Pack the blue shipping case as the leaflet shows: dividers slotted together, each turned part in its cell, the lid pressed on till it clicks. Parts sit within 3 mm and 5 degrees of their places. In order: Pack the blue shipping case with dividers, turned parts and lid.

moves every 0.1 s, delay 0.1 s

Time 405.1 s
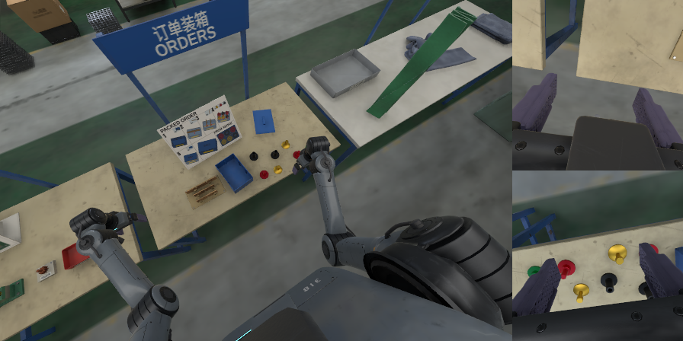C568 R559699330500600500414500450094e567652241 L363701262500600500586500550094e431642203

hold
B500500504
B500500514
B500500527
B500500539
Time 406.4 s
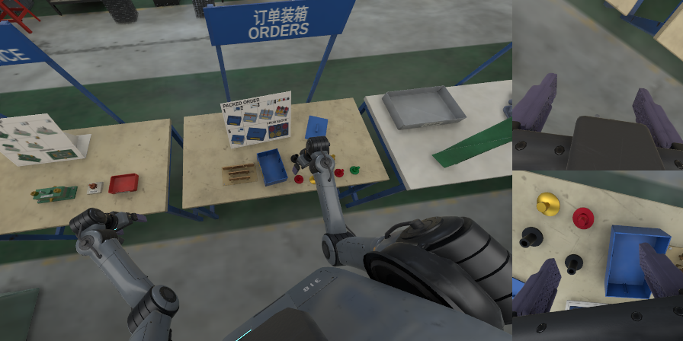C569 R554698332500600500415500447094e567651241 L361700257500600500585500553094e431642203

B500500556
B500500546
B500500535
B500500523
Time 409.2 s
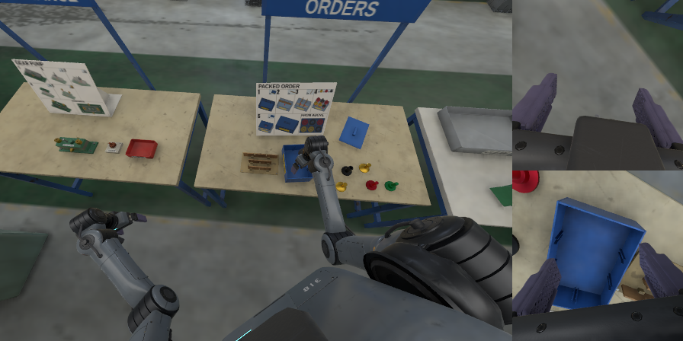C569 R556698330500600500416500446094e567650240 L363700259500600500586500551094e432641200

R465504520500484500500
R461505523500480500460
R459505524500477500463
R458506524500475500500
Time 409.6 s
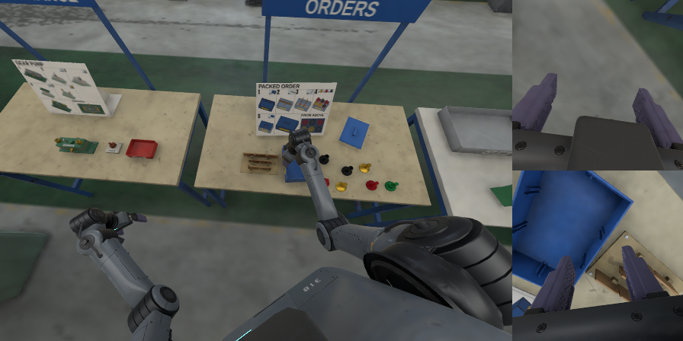C569 R540700339501600500434500425050e564650250 L363700259500600500586500551094e432641200

R459507524500474501500
R460509524500475501500
R460510524501477501500
R461511522501479500500
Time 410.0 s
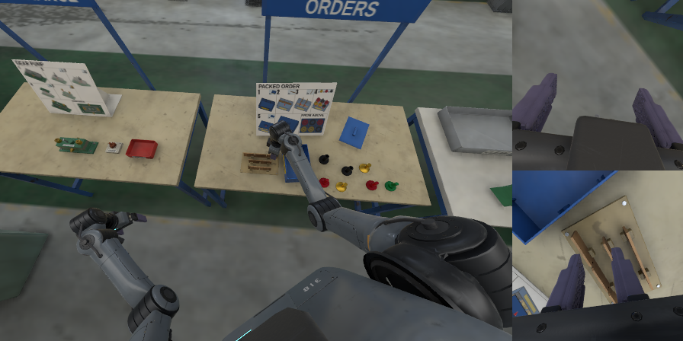C569 R524703348500600499463499407034e558646265 L363700259500600500586500551094e432641200

R465512520500482500500
R474511515500488501500
R483508510501493501500
R492504504
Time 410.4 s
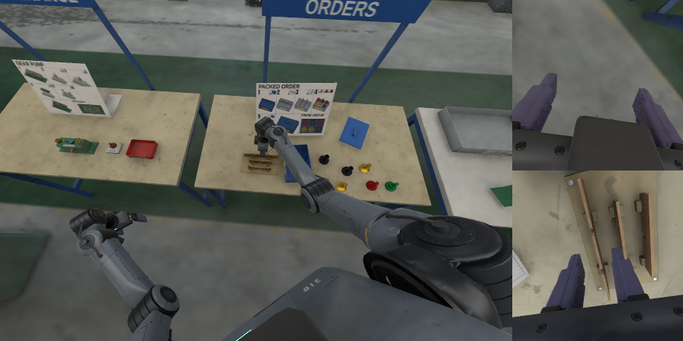C569 R508708357500600500490500401034e551638279 L363699259500600500586500551094e432641200

hold
hold
hold
hold
R499510499
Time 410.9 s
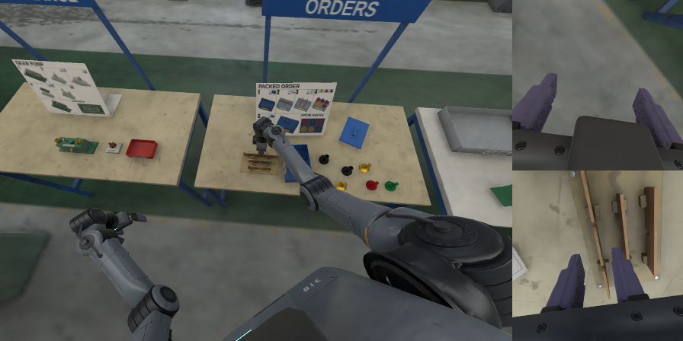C569 R507709358500600500491500400034e550637281 L363700259500600500586500551094e432641200

R498521499500499500500
R498526500
R499527501500500500466
R500523500
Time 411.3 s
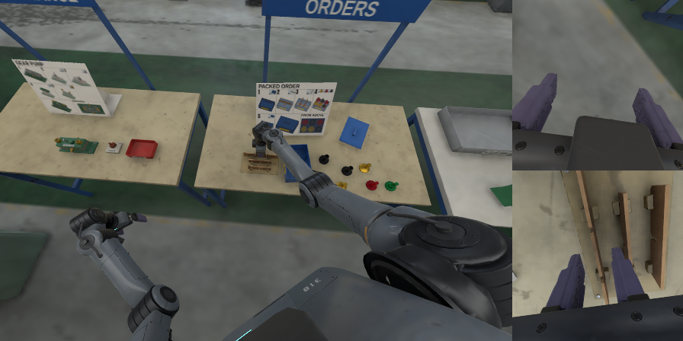C569 R506717358500600500492500400034e549635283 L363700259500600500586500551094e432641200

R500516500
R500508500
R500502500
hold
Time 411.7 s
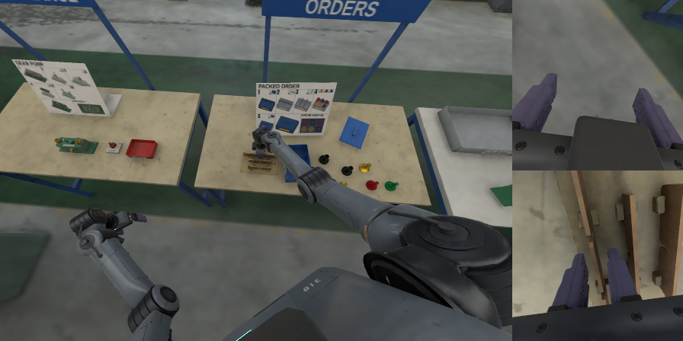C569 R506724358500600500492500400019e548633287 L363700259500600500586500551094e432641200

hold
hold
hold
R500490500
R500479500
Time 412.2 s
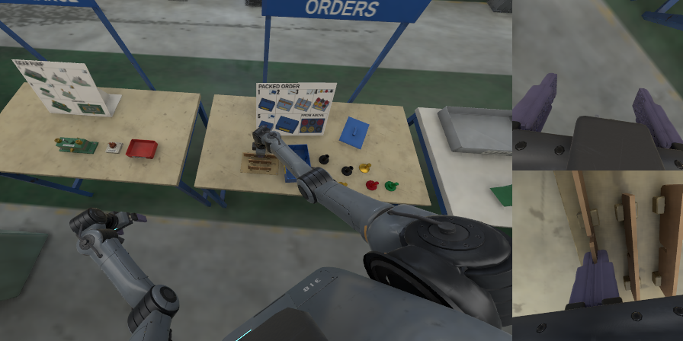C569 R506724358500600500492500400003e548633287 L363700259500600500586500551094e432641200

R502468500500503500500
R507461498500507500500
R519466495499516500500
R531476492499524500500
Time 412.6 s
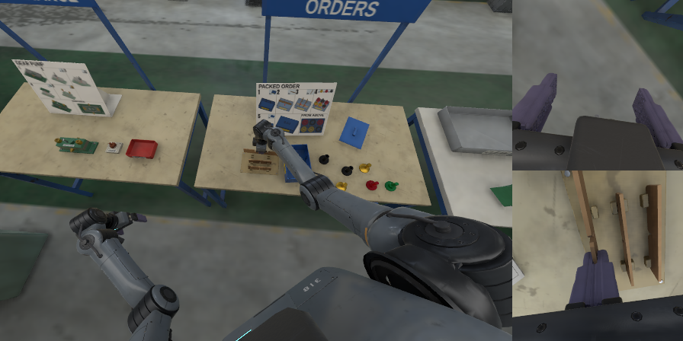C569 R507711358500600501487501401003e551638280 L363700259500600500586500551094e432641200

R535486491499528500500
R534494492500529499500
R532498492500529499500
R532500492500528500500
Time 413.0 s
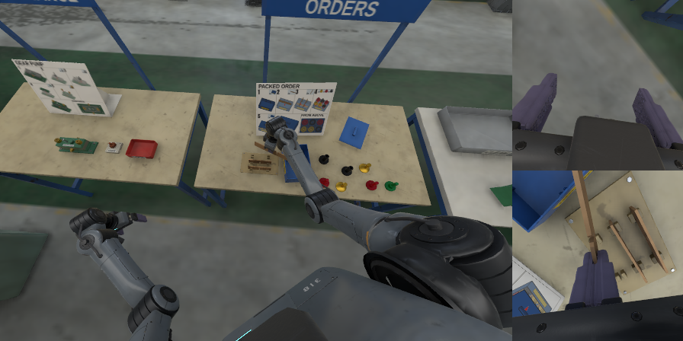C569 R521703354500600500449500414003e556643271 L363700259500600500586500551094e432641200

R532501492500528500500
R531500492500528500500
R532500493500528500500
R533500492499528499500
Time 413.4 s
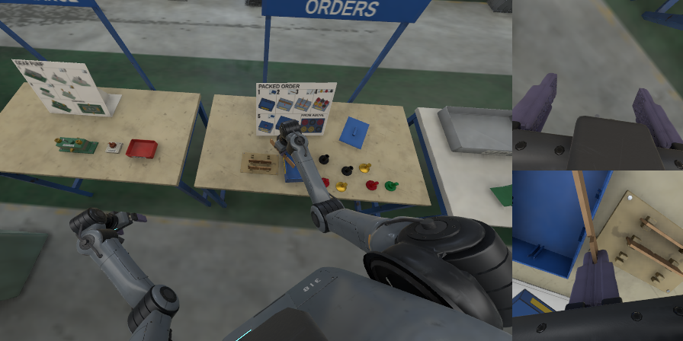C569 R536703351500600500417500444003e561647263 L363700259500600500586500551094e432641200

R536501491499528499500
R536502492500526500500
R529505493500519500500
R519506495500512499500
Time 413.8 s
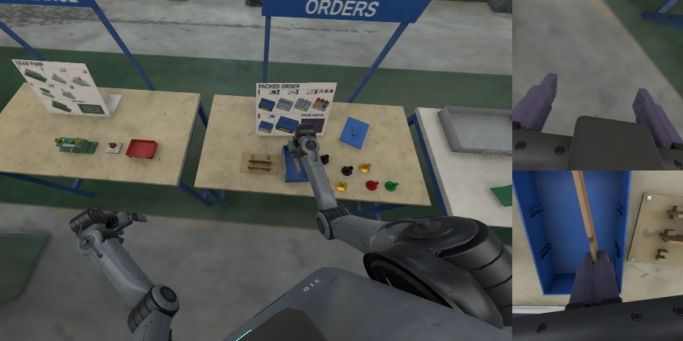C569 R549703347500600500402500479003e565648258 L363700259500600500586500551094e432641200

R509504498500506499500
hold
R500500500
hold
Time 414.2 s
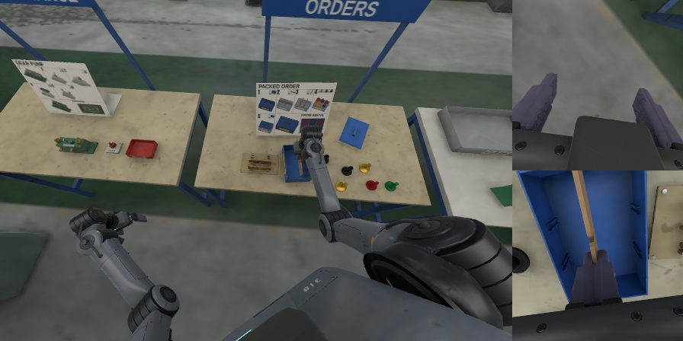C569 R556705346501600500400501495003e567649256 L363700259500600500586500551094e432641200

R500501500
R500506499
R501511497
R501514498
R500515499
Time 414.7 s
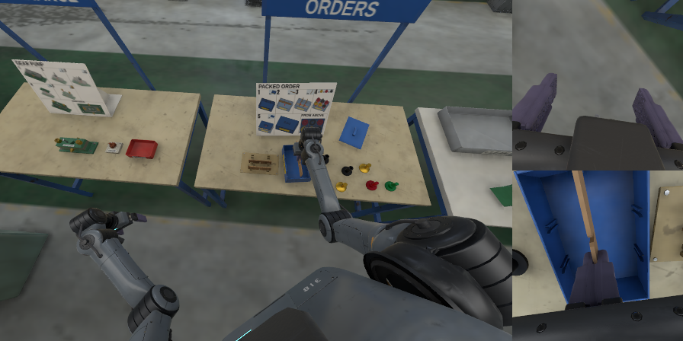C569 R557708345501600500400501494003e567649256 L363700259500600500586500551094e432641200

R500516501
R500516500
R500516500
R500517500
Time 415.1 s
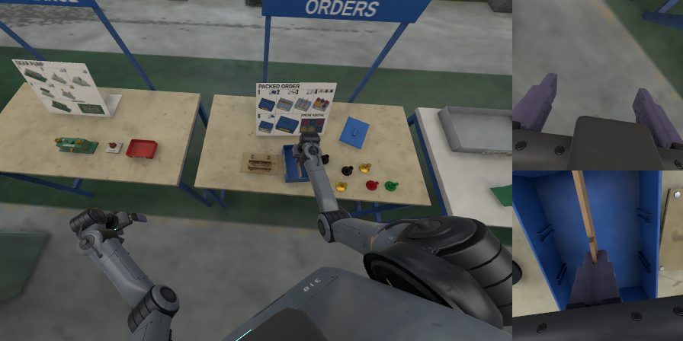C569 R557715345501600499400500495003e566649256 L363700259500600500586500551094e432641200

R500516500
R500515500500501500511
R500513500
R500510500
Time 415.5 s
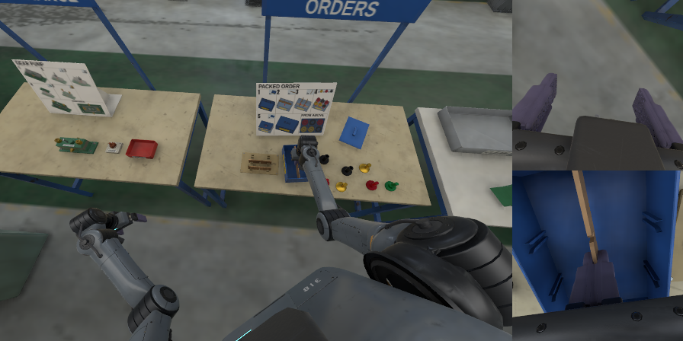C569 R557721345501600500400501495003e565648257 L363700259500600500586500551094e432641200

R500506500
hold
hold
hold
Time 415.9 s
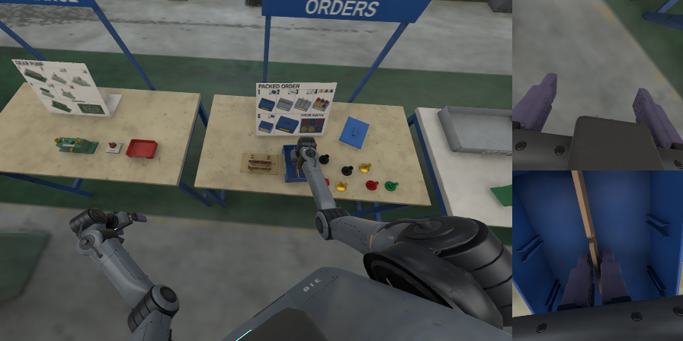C569 R557725345500600500400500495014e564648258 L363700259500600500586500551094e432641200

hold
hold
R500490500
R500479500500499500520
R498467499500497500500
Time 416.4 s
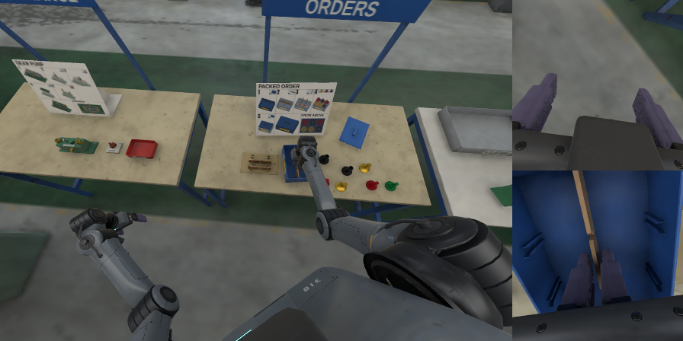C569 R557722345500600500400500495014e564648258 L363700259500600500586500551094e432641200

R493461499500494500500
R482468498500485500500
R472479496500477500500
R467489494499473500500
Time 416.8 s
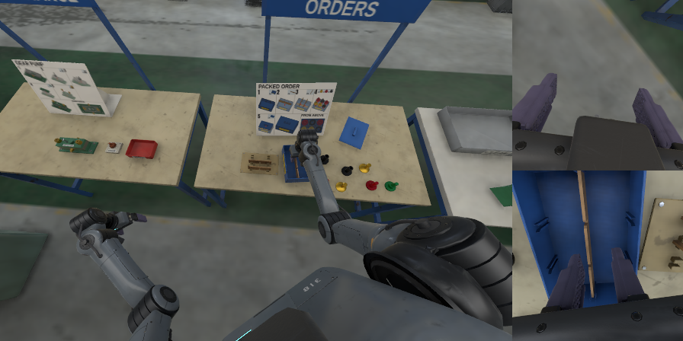C569 R551708344501600500402501478034e566649255 L363700259500600500586500551094e432641200

R468495495499471500500
R470497496500471501500
R472499495500472501500
R472500495500472500500
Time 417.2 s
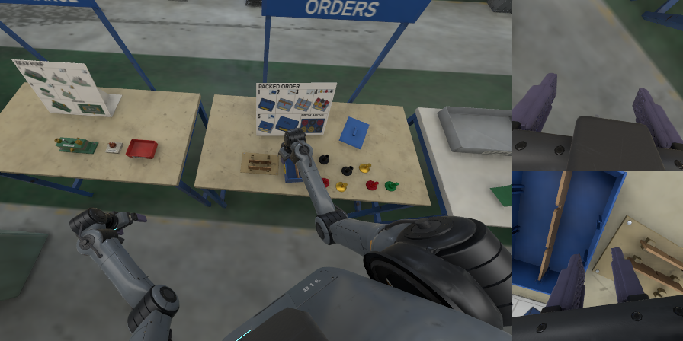C569 R537705342500600500421500439034e564649255 L363700259500600500586500551094e432641200

R472500496500472500500
R472500496500473501500
R470500496500472501500
R468502495500472500500
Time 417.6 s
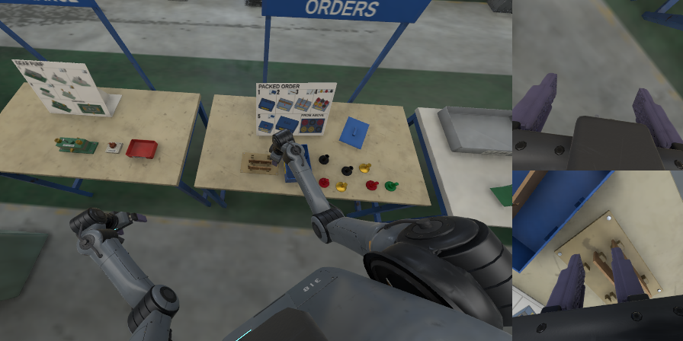C569 R525705340500600500454500411034e561648256 L363700259500600500586500551094e432641200

R468503495500474500500
R474506496499480500500
R482508497500487500500
R492505499500493500500
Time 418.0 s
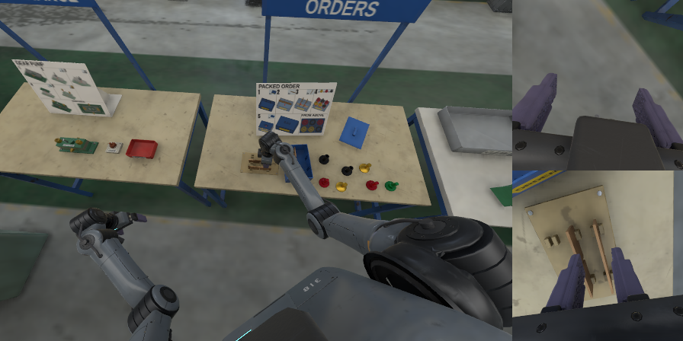C569 R512707338500600500488500401034e557647260 L363700259500600500586500551094e432641200

R499502499
R500500500
hold
R500501500
R500510500
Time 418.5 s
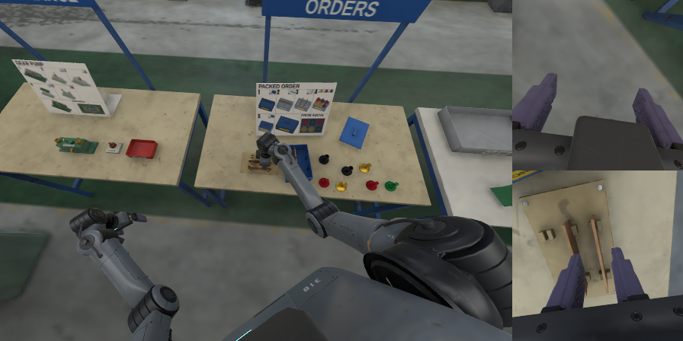C569 R511708338500600500492500400034e557647261 L363700259500600500586500551094e432641200

R499520500
R499527500
R499529500500499501466
R500525499
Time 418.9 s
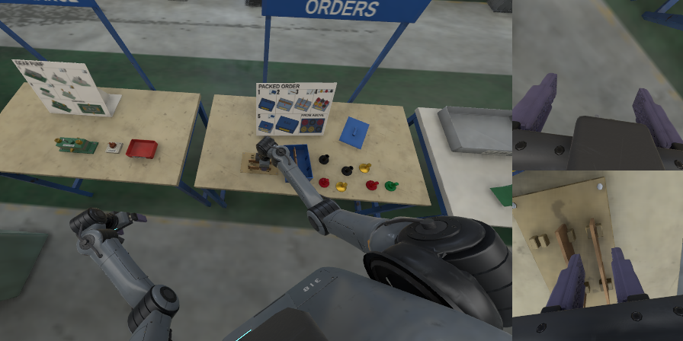C569 R510718338501600499492500400034e558646263 L363700259500600500586500551094e432641200

R500517499501500500500
R500509500
hold
hold
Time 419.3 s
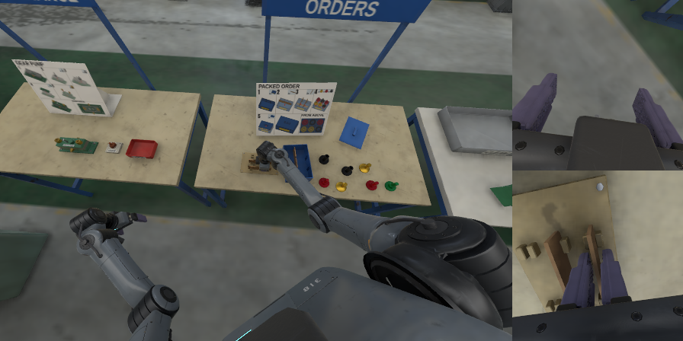C569 R511724337500600500492500400007e558646265 L363700259500600500586500551094e432641200

hold
hold
hold
R500489500
R501476500
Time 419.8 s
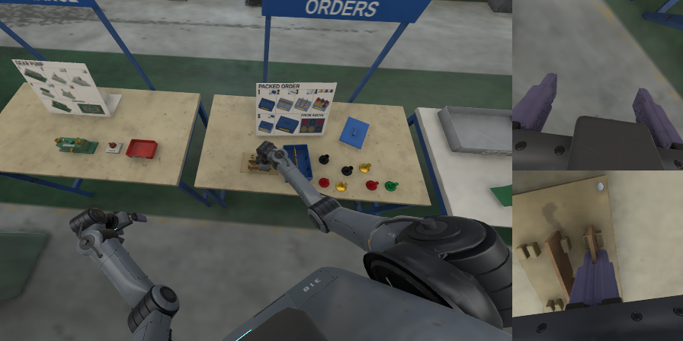C569 R510724337500600500492500400003e558646265 L363700259500600500586500551094e432641200

R504465500
R511459500499499500500
R527465500499498500500
R543477499499497499500
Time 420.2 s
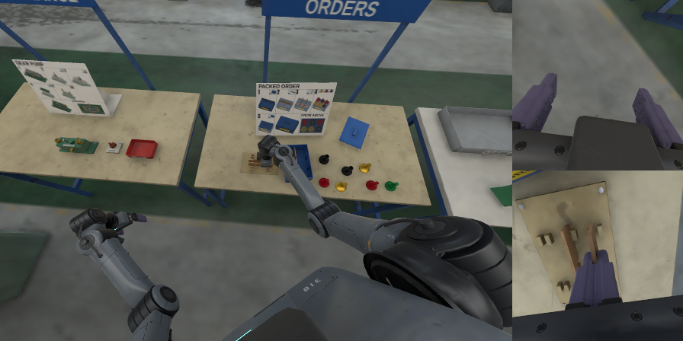C569 R513710338500600500493500400003e558647260 L363700259500600500586500551094e432641200

R552489499500496499500
R553496499500496500500
R554499499500496500500
R553500499500496499500
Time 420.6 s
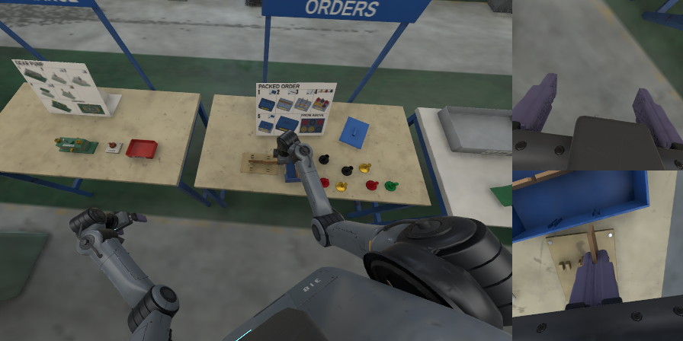C569 R534703337500600500498500400003e561649253 L363700259500600500586500551094e432641200

R552501499500497499500
R549503500500497500500
R536504500
R523505500500499499500
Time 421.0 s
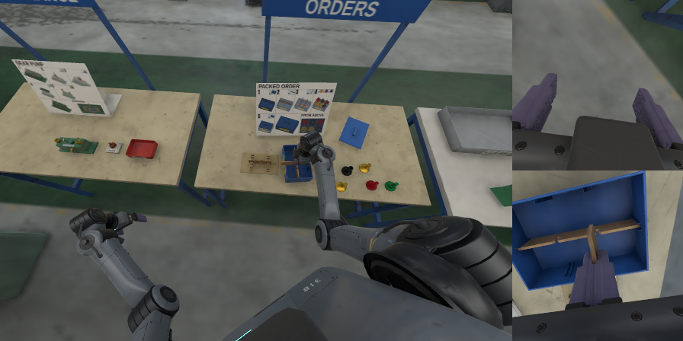C569 R557704337499600500504500400003e563650249 L363700259500600500586500551094e432641200

R511504500500499499500 L499500500
hold
hold
hold
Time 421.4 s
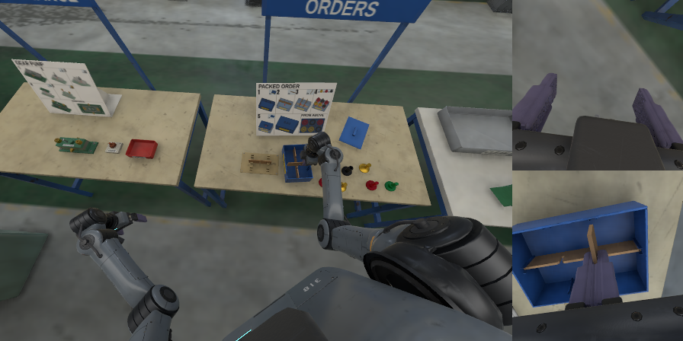C569 R563705337500600500505500400003e565650249 L363700259500600500586500551094e432641200

R501506500
R502513500
R501515500
R500515500
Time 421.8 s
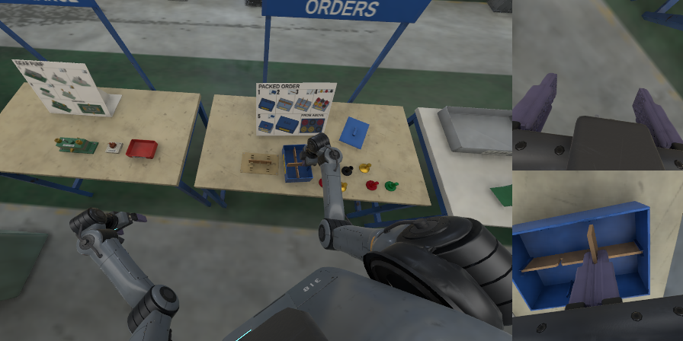C569 R563708337500600500505500400003e566650249 L363700259500600500586500551094e432641200

R500516500
R501516500
R500516500
R499517500
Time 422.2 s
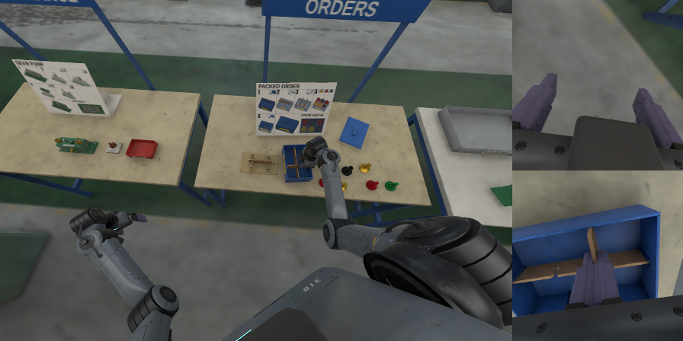C569 R564715337500600500505500400003e570650250 L363700259500600500586500551094e432641200

R500516500
R500515500500500500511e503500500
R500513500
R500511499
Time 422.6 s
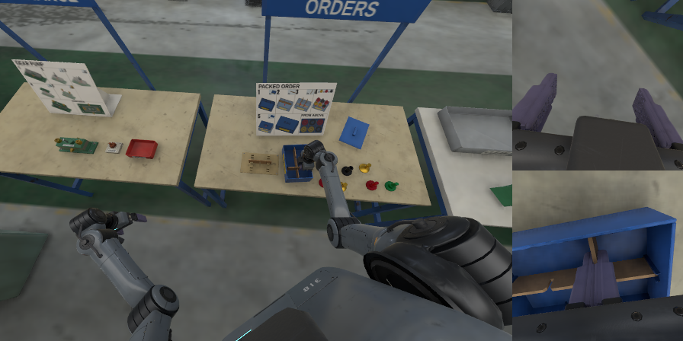C569 R564722337500600500505500400003e573650251 L363700259500600500586500551094e432641200

R501506500
hold
hold
hold
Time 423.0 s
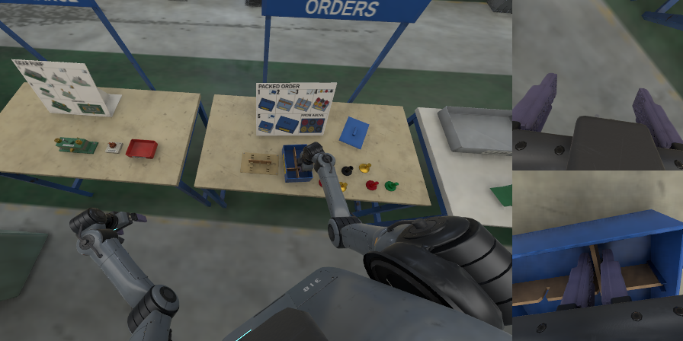C569 R563725337500600500505500400014e574649251 L363700259500600500586500551094e432641200

hold
hold
R500489500
R499476500500500500520
R495465501
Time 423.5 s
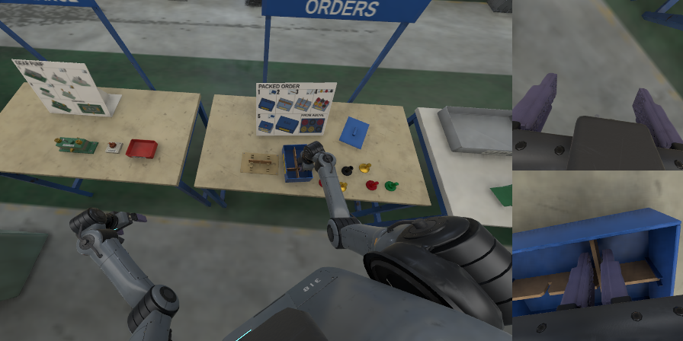C568 R563719343500600500504500400014e572647257 L362697267500600500586500550094e430638208

R488459502
R473466506500502500500
R457479510500504500500
R449491511499504500500
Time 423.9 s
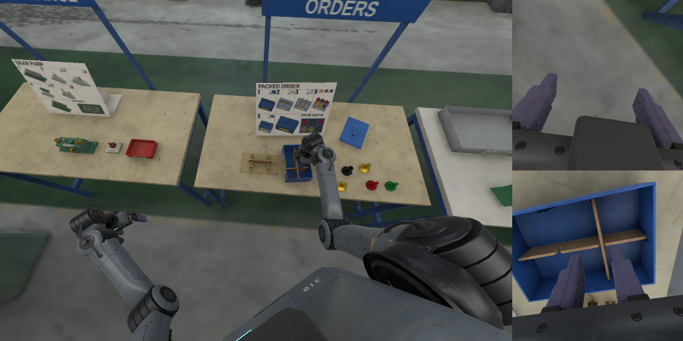C569 R555707339500600501503501400034e566650250 L363700259500600500586500551094e432641200

R448497511499504500500
R448499511500504500500
R448500511500504500500
R449501511500504500500
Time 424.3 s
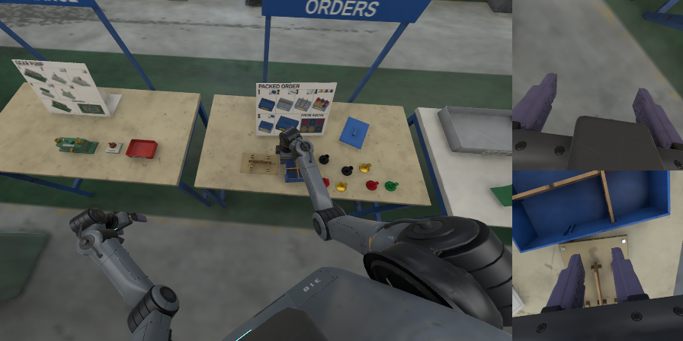C569 R531705343501600500497500400034e562648258 L363700259500600500586500551094e432641200

R453503510500504501500
R465506507
R478508504501501500500
R490505502
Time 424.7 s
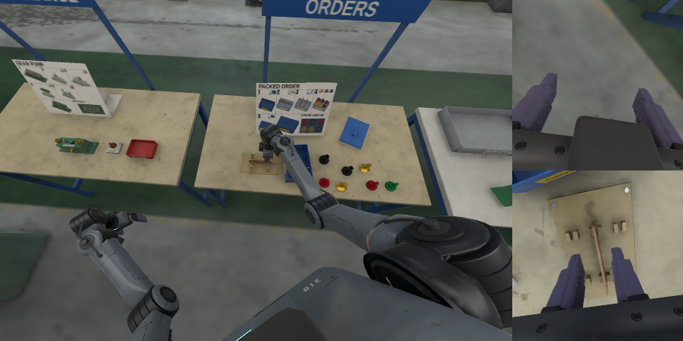C569 R513707347500600500492500400034e555644268 L363700259500600500586500551094e432641200

hold
R500500501500500501500
hold
hold
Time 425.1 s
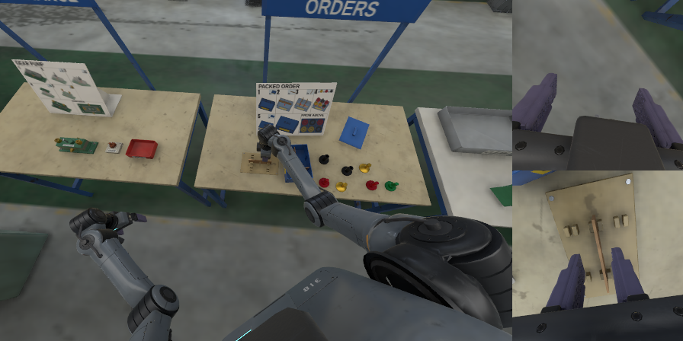C569 R512708348500600500491500400034e555644269 L363700259500600500586500551094e432641200

R499510499
R498521499
R499528499
R500529500500499500466
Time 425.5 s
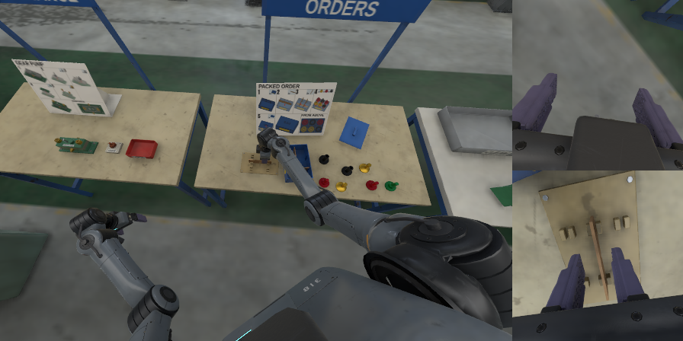C568 R511710354500600500491500400034e554641276 L362697267500600500586500550094e430638208

R500524500
R500517500
R500509500
hold
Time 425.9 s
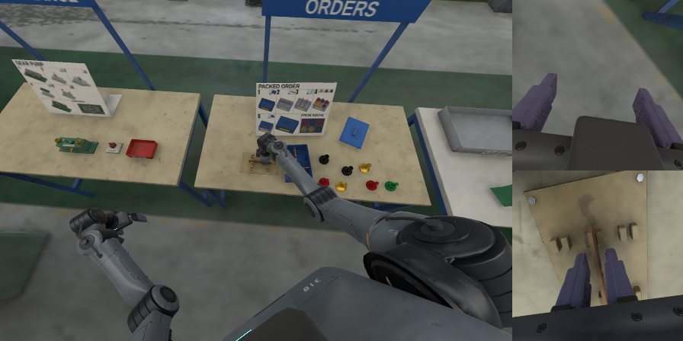C569 R511724347500600500492500400014e555642273 L363700259500600500586500551094e432641200

hold
hold
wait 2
R500489500
R501477500
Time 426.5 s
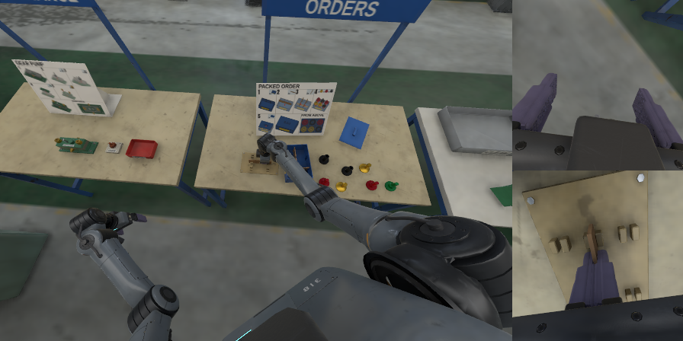C569 R511724347500600500492500400003e555642273 L363700259500600500586500551094e432641200

R504466500
R510459501
R525465503500498500500
R541477506499497500500
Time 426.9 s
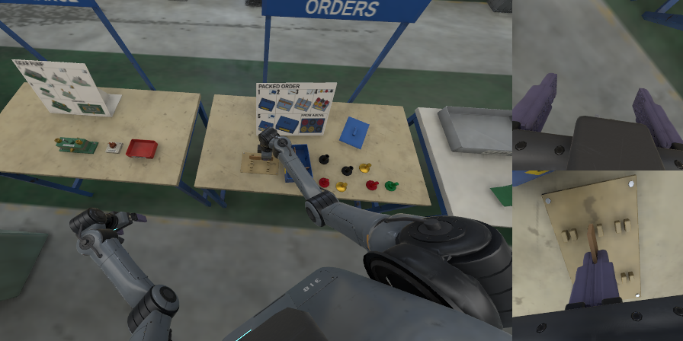C569 R513710347500600500493500400003e556644269 L363700259500600500586500551094e432641200

R551488506499496499500
R552495507500496499500
R552499507500496500500
R552500507500496500500
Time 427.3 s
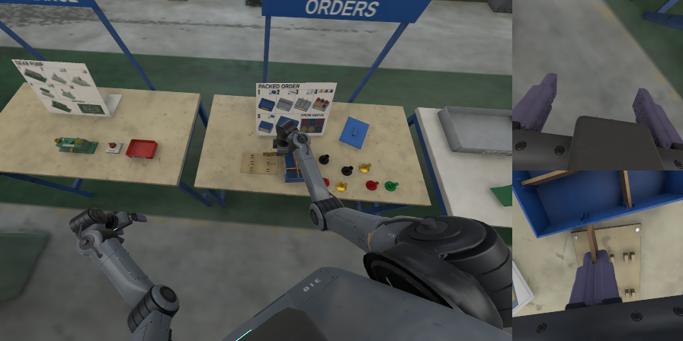C569 R531703350500600500498500400003e560646265 L363700259500600500586500551094e432641200

R551501506500497499500
R547502505500497499500
R535504504
R523505503500499500500
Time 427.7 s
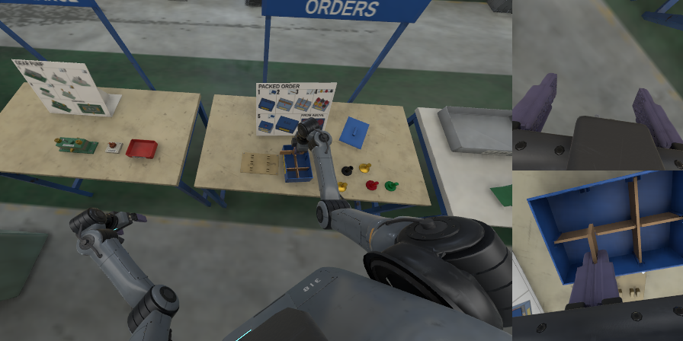C569 R556704353500600500504500400003e565646265 L363700259500600500586500551094e432641200

R511504502500499500500
hold
hold
hold
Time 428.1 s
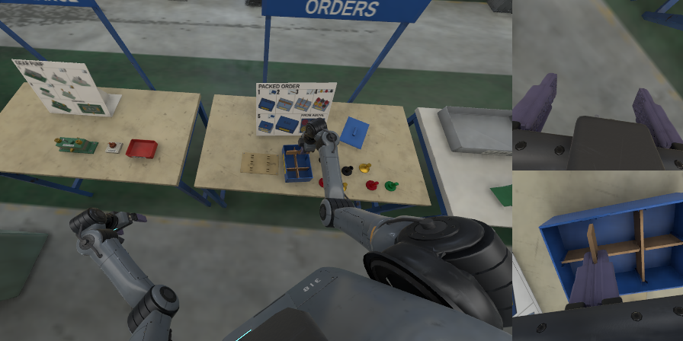C569 R562705354500600500505500400003e568646266 L363700259500600500586500551094e432641200

R500506500
R500513500
R500515500
R500515500
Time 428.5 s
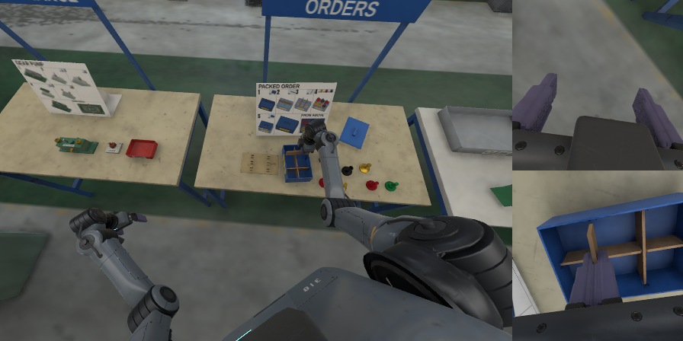C569 R562708354500600500505500400003e569646266 L363700259500600500586500551094e432641200

R500516500
R500516500
R500517499
R500517499
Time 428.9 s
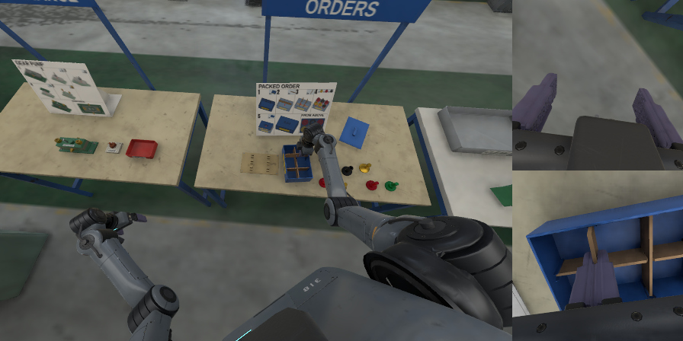C569 R562715354500600500505500400003e572645267 L363700259500600500586500551094e432641200

R500516500
R500515501500500500511
R500513500
R500510500
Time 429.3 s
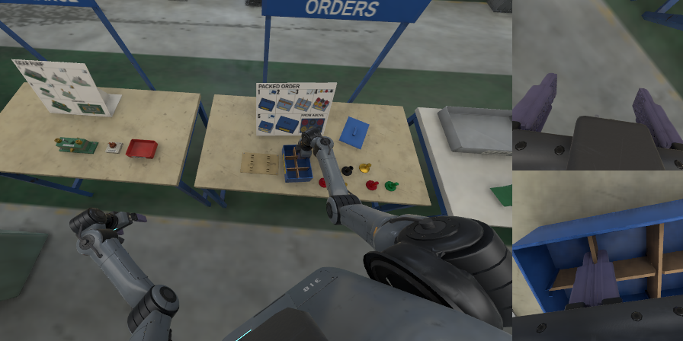C569 R562721354500600500505500400003e574645269 L363700259500600500586500551094e432641200

R500506500
hold
hold
hold
hold
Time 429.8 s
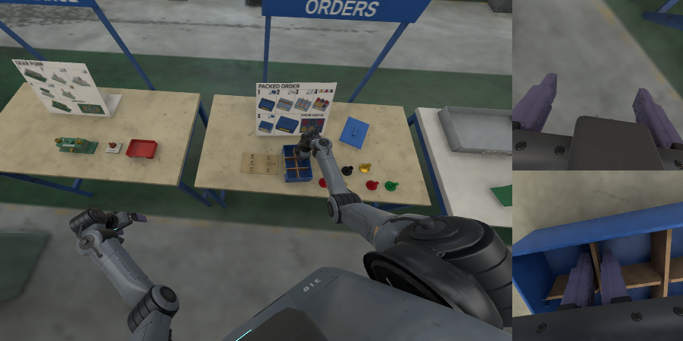C569 R562725354500600500505500400014e574644270 L363700259500600500586500551094e432641200

R500490500
R501478500500500500536
R503466500
R508460500500500500500
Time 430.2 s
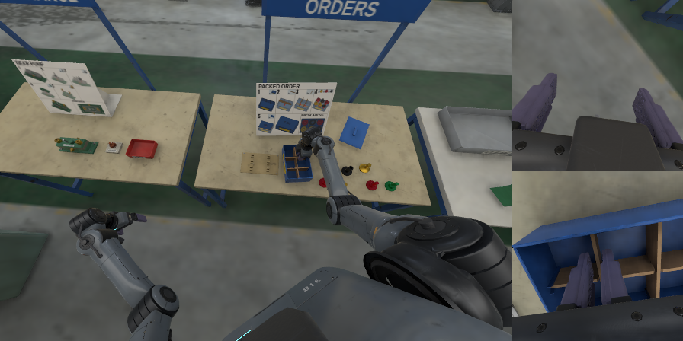C569 R563718354500600500505500400014e573645269 L363700259500600500586500551094e432641200

R524467500
R540478501
R549489501
R551496501
